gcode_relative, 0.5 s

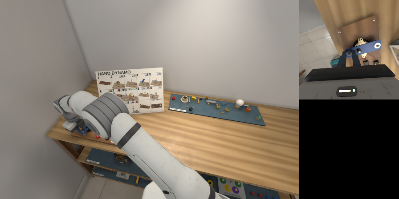R 324 640 56, 0 0 -100, 98 -22 0, 18. Base. Camera 3 168 730, 69 16 -71, 23 -97 0

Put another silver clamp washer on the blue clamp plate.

G91 G1 X0.0 Y0.1 Z0.0 A-0.5 B-0.1 C0.0 S28.5
